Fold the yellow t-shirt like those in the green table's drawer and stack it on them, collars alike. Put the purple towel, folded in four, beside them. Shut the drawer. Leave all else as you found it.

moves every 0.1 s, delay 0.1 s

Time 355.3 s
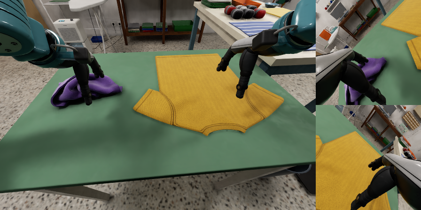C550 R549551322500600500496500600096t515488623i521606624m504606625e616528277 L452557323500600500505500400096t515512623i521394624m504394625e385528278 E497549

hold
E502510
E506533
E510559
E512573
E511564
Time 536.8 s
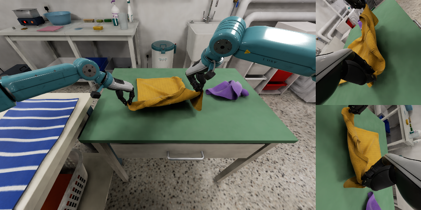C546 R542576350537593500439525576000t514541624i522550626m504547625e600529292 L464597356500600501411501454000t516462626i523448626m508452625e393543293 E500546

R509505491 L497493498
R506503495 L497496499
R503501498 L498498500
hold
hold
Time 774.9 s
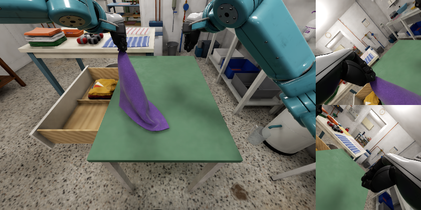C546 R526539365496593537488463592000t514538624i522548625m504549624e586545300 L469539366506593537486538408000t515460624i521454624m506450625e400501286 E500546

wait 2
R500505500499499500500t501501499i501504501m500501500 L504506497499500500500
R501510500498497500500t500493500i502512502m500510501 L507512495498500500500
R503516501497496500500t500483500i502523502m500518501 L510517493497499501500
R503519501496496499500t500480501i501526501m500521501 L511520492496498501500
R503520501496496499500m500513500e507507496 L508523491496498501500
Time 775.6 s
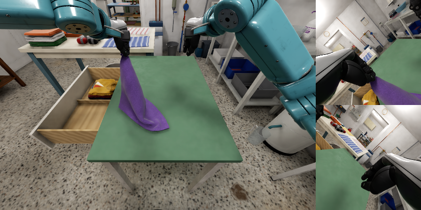C546 R527544365494594533484466593019t514528624i523561628m504562625e588549299 L472545363505594534487535407000t515460624i521454624m506450625e403502289 E500546

R501520500496496499500t501493500i498510498m500510500e507507495 L502524491496497500500
R500518500496496500500e505507496 L495524491496497500500
R500516501496496500500 L489522492497497500500
R499515501496496499500t501500500i499500500 L485522493497496500500
R498515501497496499500 L484521494497496500500e491505497
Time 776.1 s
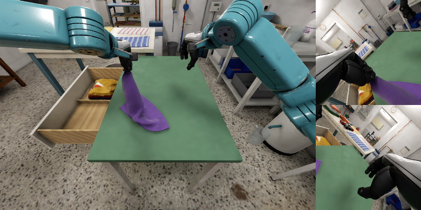C546 R527554365493596526477473594043t515518624i521576625m504575625e590552297 L470558359503596528492528404000t515460624i521454624m506450625e401506290 E500546

R498515500497496499500 L483521494497496501500
R499515500497497499500 L483520493498496501500
R497515500497497499500 L484520493498496500500
R496516500497497499500 L483520493497496500500
R496517499497498499500 L483520493497496500500
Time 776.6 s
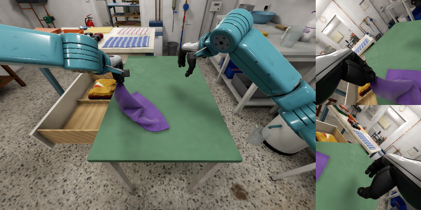C546 R526563365494598520470479593043t515518624i521575625m504575625e590555297 L461569355500597524499524403000t515460624i521454624m506450625e395510288 E500546

R497517499498498499500 L483520493498495500500
R496516499498498499500 L483520493498495500500
R496517499498498499500 L484520493497496500500e491507496
R496517499498497500500 L483520493497496500500e492507496
R496516499498497500500 L484519493498495500500e491508496
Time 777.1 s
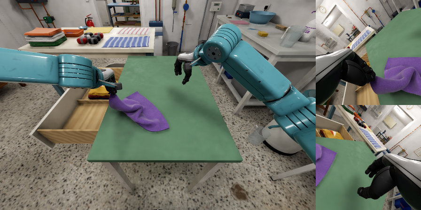C546 R524572365495599515466484593043t515518624i521575625m504575625e589559296 L452580351499598519507519402000t515460624i521454624m506450625e390515287 E500546

R497513499498499499500 L487515494499496500500e494506497
R498508499499499499500 L492510496499498500500e496504498
R499504500 L496504498499499500500
L499501500
hold
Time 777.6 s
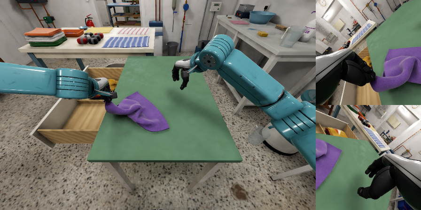C546 R523577364495599513464486592043t515518624i521575625m504575625e588561296 L446586349498599517512517402000t515460624i521454624m506450625e388518286 E500546

hold
L500500500
L501500499 B501501500
L503500498 B501502500
L504500498 B502504500
L506500497 B504506500
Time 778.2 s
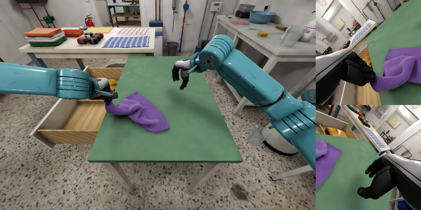C546 R523577364495599513464486592043t515518624i521575625m504575625e588561296 L448586348498599517512517402000t515460624i521454624m506450625e389518286 E500546

L508500496 B505508500
L509501495 B505509500
L510500493 B506510500
L512500492 B506511500
L512501493 B507512500
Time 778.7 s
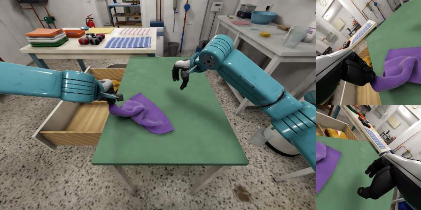C546 R523577364495599513464486592043t515518624i521575625m504575625e588561296 L453586345498598517512517402000t515460624i521454624m506450625e392517289 E500546

L513500492 B507512501
L514500492e512495507 B508513501
L514500492 B508513500
R500500500 L513500492 B508513500
L514500491 B508513500
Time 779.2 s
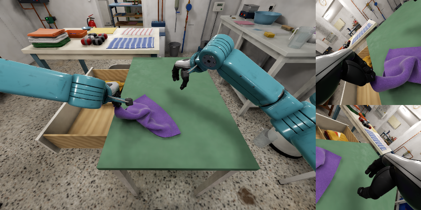C546 R523577364495599513464486592043t515518624i521575625m504575625e588561296 L460586340498598517512517402000t515460624i521454624m506450625e397515292 E500546

L514500492 B507513500
L513500493 B507512500
L512500493 B507511500
L511500494 B506510500
L509500494 B505509500
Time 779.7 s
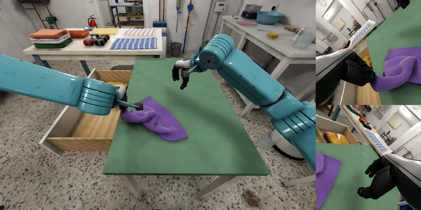C546 R523577364495599513464486592043t515518624i521575625m504575625e588561296 L467586336498599517512517402000t515460624i521454624m506450625e403515295 E500546

L508500494 B504508500
L506500496 B504506500
L504500498 B503504500
L503500499 B502503500
L502500499
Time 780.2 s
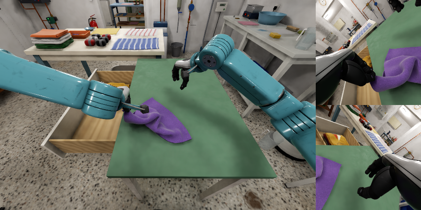C546 R523577364495599513464486592043t515518624i521575625m504575625e588561296 L470586335498599517512517402000t515460624i521454624m506450625e406515297 E500546

hold
hold
R494505502499499500500
R487510505499497499500
R480514508498495499500
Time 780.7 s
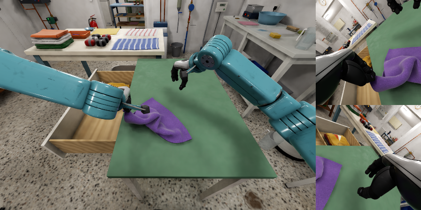C546 R520579365495599512462487591043t515518624i521575625m504575625e586561297 L470586335498599517512517402000t515460624i521454624m506450625e406515297 E500546

R477517510498495499500
R475518510498495499500
R475518510498494498500
R475518510497494498500
R476518509497494499500
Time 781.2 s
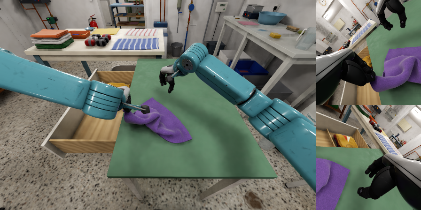C546 R507589371497600506452493587043t515518624i521575625m504575625e573562300 L470586335498599517512517402000t515460624i521454624m506450625e406515297 E500546

R476519509498494499500
R477520509498495499500
R479523508498495499500
R482526506499496499500
R485527505499496499500
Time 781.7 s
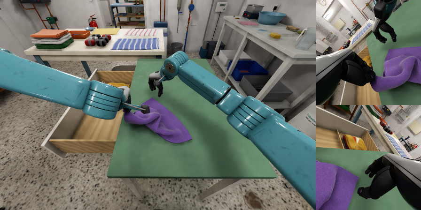C546 R496601375499600501443498582043t515518624i521575625m504575625e559562302 L470586335498599517512517402000t515460624i521454624m506450625e406515297 E500546

R486527505499496499500
R489521504
R493514502500499500500
R497506501500499500500
hold
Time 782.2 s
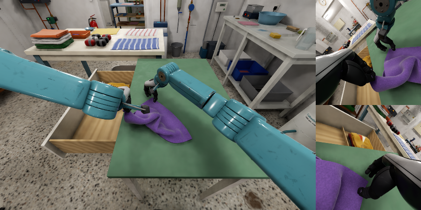C546 R491610376500600500440500580043t515518624i521575625m504575625e550563301 L470586335498599517512517402000t515460624i521454624m506450625e406515297 E500546

hold
hold
R500501500
R500504500
R500507500
R500508500
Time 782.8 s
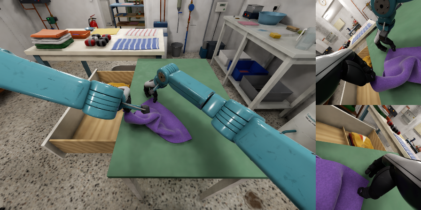C546 R491612377500600500440500580043t515518624i521575625m504575625e550564301 L470586335498599517512517402000t515460624i521454624m506450625e406515297 E500546

R500508500
R500506500
R500504500
R500505500
Rt500501501
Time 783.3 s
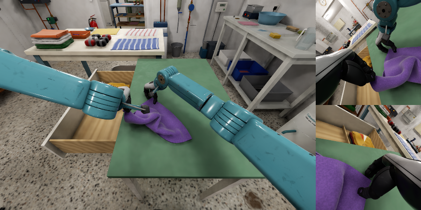C546 R490614377500600500440500580043t515517624i521575625m504575625e549564301 L470586335498599517512517402000t515460624i521454624m506450625e406515297 E500546

R501504500
hold
hold
Rt501501500
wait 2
Rt501506500i500495500m500495500
R502504499
R503504498i500495500m500495500
R503505498t500506500i500495500m500495500
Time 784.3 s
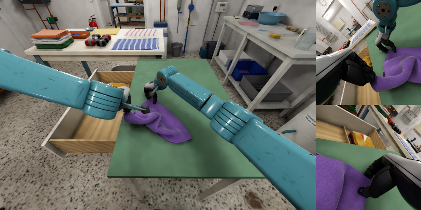C546 R491613376500600500440500580036t515520625i521571625m504571625e550565301 L470586335498599517512517402000t515460624i521454624m506450625e406515297 E500546

R503505498t500506500i500495500m500495500
R503504497t500506500i500495500m500495500
Rt500506500i500495500m500494500
R503505498t500506500i500495500m500495500
R503505497t500506500i500494500m500494500
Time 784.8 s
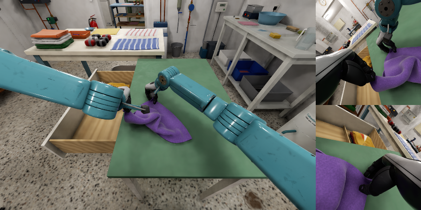C546 R492613375500600500440500580022t515526625i521564626m504563626e553566301 L470586335498599517512517402000t515460624i521454624m506450625e406515297 E500546

R503504497t500507500i500494500m500494500
R503505498t500507500i500494500m500494500
R503505498t501507500i500494500m500494500
R503505498t500508499i500494499m500494499
R502505498t500508499i500493499m500494499
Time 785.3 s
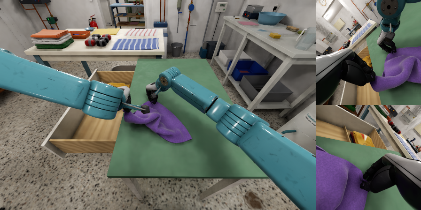C546 R493613374500600500440500580006t515534625i521555626m504554626e555567300 L470586335498598517512517402000t515460624i521454624m506450625e406515297 E500546

R502504499t500503499i500494499m500494500
Ri500494499m500495500
Rt501509498i500495498m501498499
Rt502520493i499489495m501496496
R501505499t503530488i498482492m501493495
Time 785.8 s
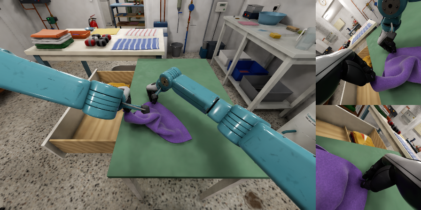C546 R493613373500600500440500580000t515536625i521552626m504550626e556567300 L470586335498599517512517402000t515460624i521454624m506450625e406515297 E500546

Rt504532485i498479490m501490494
hold
Rt503530486
hold
hold
R502500499501501500500
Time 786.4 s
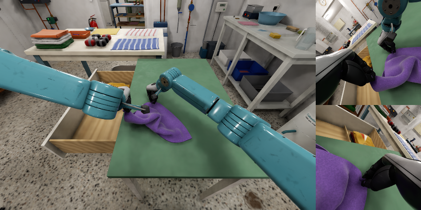C546 R493613373500600500440500580000t515539625i521552626m505550625e556568300 L470586335498599517512517402000t515460624i521454624m506450625e406515297 E500546

R502496498501501501500
R503490497502502501500
R502486496503502502500
R502484496503502502500
R503484496502502502500
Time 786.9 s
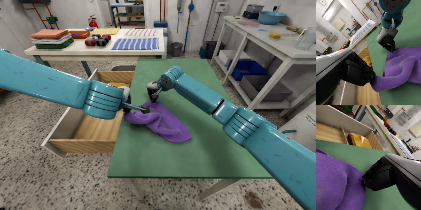C546 R494608371497600505442495582000t515539625i521552626m505550625e561569299 L470586335498599517512517402000t515460624i521454624m506450625e406515297 E500546

R502484496502502502500
R502486496502502502500
R501489497502502501500
R501492499501501501500
hold
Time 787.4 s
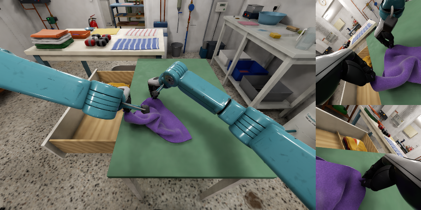C546 R495601370495600508445490583000t515539625i521552626m505550625e565569299 L470586335498599517512517402000t515460624i521454624m506450625e406515297 E500546

R500499500
hold
hold
R504495499501502500500 L501497501500501500500
R508489497502503501500 L501493503501501500500
R512484496502504501500 L501489505501502500500
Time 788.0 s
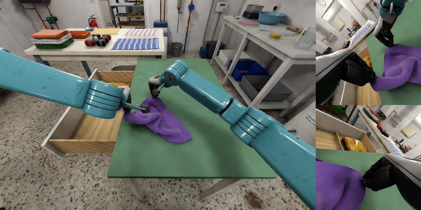C546 R497598369494599510447489584000t515539625i521552626m505550625e567569299 L470584335498598518511518402000t515460624i521454624m506450625e406514296 E500546

R514482496502504501500 L502487506501503500500
R515480496503505501500 L502487506502503500500
R516480495503505501500 L501487506502502500500
R516480496503505501500 L501487506501502500500
R515480496502505501500 L501486506501503500500
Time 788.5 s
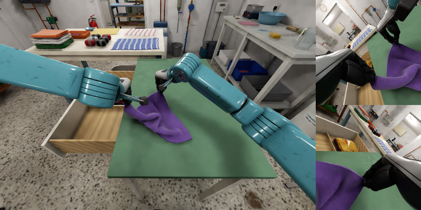C546 R505588367493599516455483588000t515539624i521552626m505550625e575568298 L471577338499598520506520402000t515460624i521454624m506450625e404512295 E500546

R514480495502505502500 L502486506502503500500
R515480495502505502500e514493499 L502487506502503500500e499492496
R515480496503505501500 L502487506502503500500
R515479496503505501500 L502487506501503500500
R514479496502505501500 L502487506501503500500
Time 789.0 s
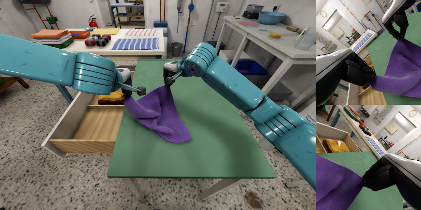C546 R513577365492597521465477591000t515539624i521552626m505551625e582565297 L472570342500597523501523403000t515460624i521454624m506450625e403508292 E500546

R514479495502504501500 L502485507502503500500
R513479494502504501500 L502483507502502500500
R512478494502504501500 L503482507502502500500
R511478495503504500500 L504481507503503500500
R510478495503504500500 L504480507503503500500e501490495
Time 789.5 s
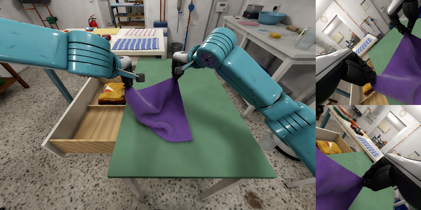C546 R520565362492596526472473592000t515539624i521552626m505551625e586561297 L474561346501596527496527404000t515460624i521454624m506450625e402506291 E500546

R510477494502503500500 L504480507503502500500
R510477494502503500500 L504480507503502500500
R510477494502504501500 L504480508502502499500
R510478494502504501500 L504481508502503500500
R510477494502504500500 L504480507503503500500
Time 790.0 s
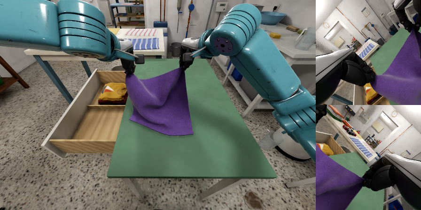C546 R525552359493595531479468592000t515539624i521552626m505551625e589556297 L476550350503595531492531405000t515460624i521454624m506450625e403502289 E500546

R510477494502504500500 L504480507503502500500
R510477494502503501500 L503480507503502500500
R510478495502503501500e506486500 L504480507502503500500e502493497
R511477495503504500500 L505481507502503500500e504492497
R510478494503504500500 L504481507503502500500
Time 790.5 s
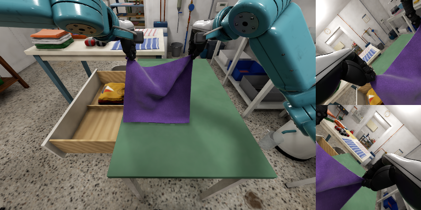C546 R531540356495593536485464592000t515540624i521551626m505551625e591549297 L478539354504594535487535407000t515460624i521454624m506450625e404499288 E500546

R507483495 L503486506502502499500
R505489497501502500500 L501490504
R503495499 L500495502501500500500
hold
hold
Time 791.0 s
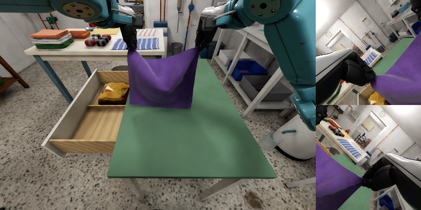C546 R533534355496592538488462592000t514540624i521551626m505551625e591546298 L479534356506593537486537408000t515460624i521454624m506450625e405498287 E500546

hold
hold
hold
hold
hold
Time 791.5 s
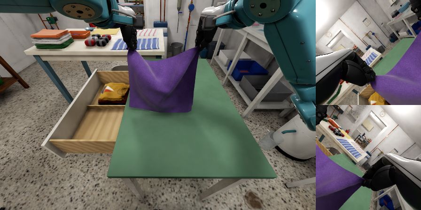C546 R533534355496593538488462592000t514540624i521551626m505551625e591546298 L479534356506593537486538408000t515460624i521454624m506450625e405498287 E500546

hold
hold
hold
hold
hold
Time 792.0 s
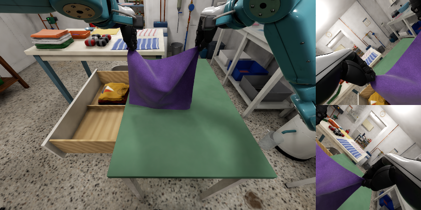C546 R533534355496593538488462592000t514540624i521551626m505551625e591546298 L479534356506593537486538408000t515460624i521454624m506450625e405498287 E500546

hold
hold
hold
hold
R503501496 L498501496
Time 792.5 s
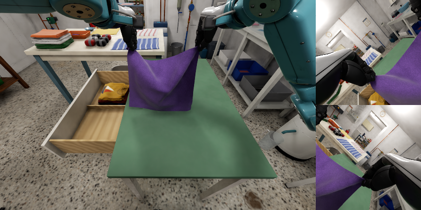C546 R533534355496593538488462592000t514540624i521551626m505551625e591546298 L479534356506593537486538408000t515460624i521454624m506450625e405498287 E500546

R506502492499501499500 L497502492499499501500
R510503489498502499500 L495503488498498502500
R512504487498502498500 L494505485498498502500
R511507486497502498500 L493507485498498502500
R510510488497502498500e513498493 L494509487498498502500
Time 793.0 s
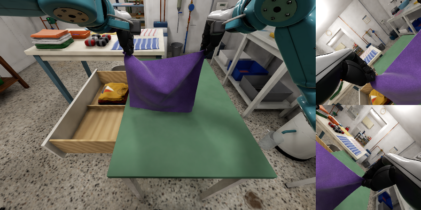C546 R538537348499594535490465593000t514540624i521551626m505551625e595547296 L476537349502594535488535407000t515460624i521454624m506450625e402497285 E500546

R506514493497501499500e514497492 L496514493498499502500
R503517498e511502493 L499518498497500501500
R501519504497500500500 L500519504497500500500
R500518508 L500518508498500500500e502505505
R500516512498500500500 L500516512499500500500
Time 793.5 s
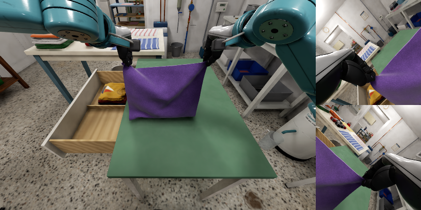C546 R540546348500595531491469595000t514540624i521551626m505551625e600549292 L475546349500595531488531406000t515460624i521454624m506450625e402500287 E500546

R500514514 L500514514499500500500
R500513515 L500513515499500500500
R500513516 L500512516499500500500
R500512515499500500500 L500513515
R500512515 L500513515
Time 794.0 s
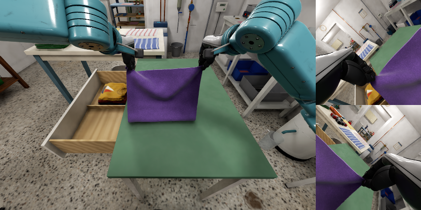C546 R540553356500596529491471595000t514540624i521551626m505551625e598553292 L475553357500596529488529405000t515460624i521454624m506450625e404504291 E500546

R500513516 L500513516500500500500
R500513516500500500500 L500513516499500500500
R500513515 L500512515
R500513515499500500500e493509501 L500513515e506505505
R500513515 L500513515500500500500
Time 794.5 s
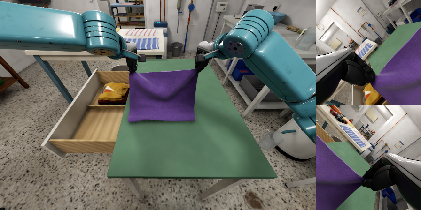C546 R540560364500596527491473596000t514540624i521551626m505551625e596556293 L475560365500596528488528405000t515460624i521454624m506450625e408508295 E500546

R500512515 L500513515
R500513515 L500513515
R499513515 L500513515500500500500
R500513515 L500513515
R501513515 L500513515
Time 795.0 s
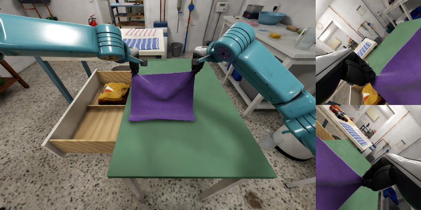C546 R540567373500596527491473596000t514540624i521551626m505551625e593559294 L476567374500596527488527405000t515460624i521454624m506450625e411514299 E500546

R500513515 L500513515
R499513515 L500513515
R500514515 L500513515
R500514515 L500513515
R500513515 L500513515e508509505
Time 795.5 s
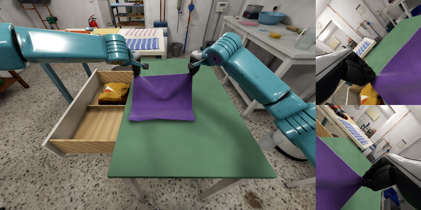C546 R540575381500596527491473596000t514540624i521551626m505551625e589561295 L476575382500596527488527405000t515460624i521454624m506450625e415519302 E500546

R500512514 L500512515e510507505
R500509511 L500510511
R500506507 L500506507
R501503504
L500501501
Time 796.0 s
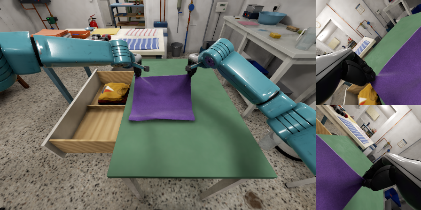C546 R540579386500596527491473596000t514540624i521551626m505551625e587562296 L476579387500596528488527405000t515460624i521454624m506450625e418522304 E500546

hold
hold
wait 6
R500501504501500500500 L500500504
R500501508 L500501509501500500500
R500502512501500500500 L500502513
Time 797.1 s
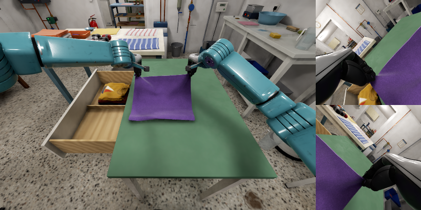C546 R541579388500596528491472596000t514540624i521551626m505551625e586562296 L476579388500596528488528405000t515460624i521454624m506450625e419523304 E500546

R499502515502500500500 L500502515502500499500
R500502516502500500500 L499502516
R500502517502500500500 L499502517502500500500
R500502517503501500500 L500502517503500500500
R500502516 L500503516503500500500
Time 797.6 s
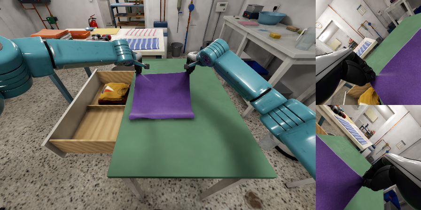C546 R541580396500595531491469595000t514540624i521551626m505551625e580560299 L476580397501595531488531406000t515460624i521454624m506450625e425527306 E500546

R500502516502500500500 L499502516
R501502515502500500500 L499502516502500500500
R501501512502500500500 L500502513
R500500508502500500500 L500501508
R500500504 L500500504501500500500
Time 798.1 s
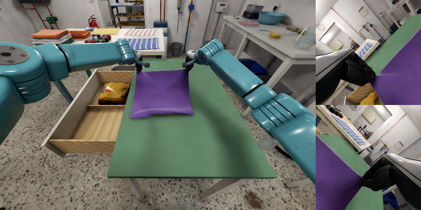C546 R541581404500594534491466594000t514540624i521551626m505551625e575558301 L475581405501594533488533406000t515460624i521454624m506450625e430531307 E500546

hold
L500500500
hold
hold
hold
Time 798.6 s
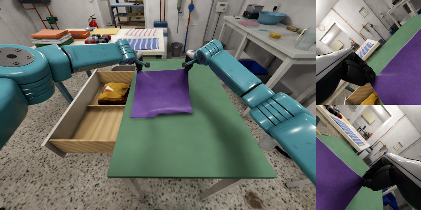C546 R541581404500594535491466593000t514540624i521551626m505551625e575558301 L475581405501594534488534407000t515460624i521454624m506450625e431532307 E500546

hold
R500501503501500500500 L500501503501500500500
R500502507502500500500 L500502507503500500500e507501501
R500502510503500500500 L500503510504500500500
R500503512505500500500 L500502512504500500500
R500503513505500500500 L500503513505500500500
R500503513504500500500 L500503513505500500500
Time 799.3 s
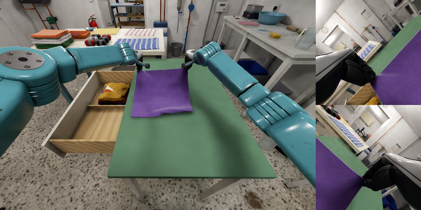C546 R541582409500592540491460591000t514540624i521551626m505551625e571558302 L475582410501592539488539409000t515460624i521454624m506450625e435535308 E500546

R500502510504500500500 L500502510504499500500
R500501506 L500502506
R500501503 L500500503502500500500
R500500501501500499500 L500500501
R500500500
